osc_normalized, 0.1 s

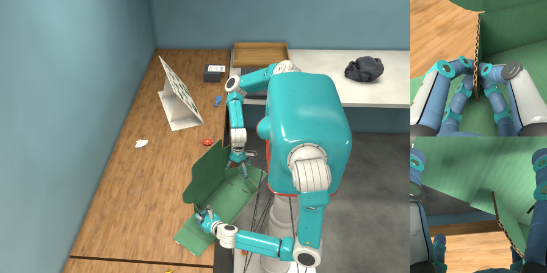R 235 -156 859, 0 0 -100, 80 60 0, 126, tips 0 -73 123, 73 0 123, 0 71 124, -73 0 123. L 389 135 863, 59 -69 -41, -38 -69 62, 0, tips 0 5 121, 9 0 121, 0 -8 122, -7 0 122. Base. Camera 249 984 2102, 9 -74 -67, -100 -8 -4

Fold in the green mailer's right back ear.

[0.008, 0.026, -0.001, 0.000, 0.000, 0.000, -1.00, 0.000, 0.000, 0.000, 0.000, 0.000, 0.000, 0.000, 0.000, 0.000, 0.000, 0.000, 0.000, -0.004, -0.003, -0.013, 0.002, -0.013, -0.003, 1.00, 0.000, 0.000, 0.000, 0.000, 0.000, 0.000, 0.000, 0.000, 0.000, 0.000, 0.000, 0.000, 0.000, 0.000, 0.000]
